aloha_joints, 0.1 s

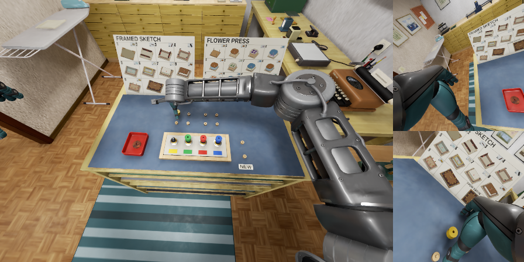R joints 100 26 -109 82 -116 66 -100, 677 -118 929, 0 0 -100, 97 -25 0, 71, tips 15 -12 123, 15 104 124, 6 44 74, -10 40 66. L joints 99 53 -61 98 75 -98 40, 561 272 1213, 0 0 -100, -100 0 0, 96, tips 15 12 123, 21 -106 124, 4 -106 125, -13 -107 122. Torso joints 521. Base. Head -24 58. Camera 223 -28 1431, 49 -22 -85, -41 -91 0
[1.732, 0.922, -1.071, 1.718, 1.301, -1.710, 0.705, 1.00, 0.015, 0.012, 0.123, 0.021, -0.106, 0.124, 0.004, -0.106, 0.125, -0.013, -0.107, 0.122, 1.750, 0.452, -1.911, 1.427, -2.017, 1.148, -1.753, 0.74, 0.015, -0.012, 0.123, 0.015, 0.104, 0.124, 0.006, 0.044, 0.074, -0.010, 0.040, 0.066, 0.521, 0.000, 0.000, 0.000, -0.421, 1.010]

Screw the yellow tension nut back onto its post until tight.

[1.732, 0.922, -1.071, 1.717, 1.301, -1.709, 0.705, 1.00, 0.015, 0.012, 0.123, 0.021, -0.106, 0.124, 0.004, -0.106, 0.125, -0.013, -0.107, 0.122, 1.729, 0.449, -1.919, 1.405, -2.038, 1.118, -1.754, 0.74, 0.015, -0.013, 0.123, 0.015, 0.105, 0.124, 0.006, 0.044, 0.074, -0.010, 0.040, 0.066, 0.521, 0.000, 0.000, 0.000, -0.421, 1.010]
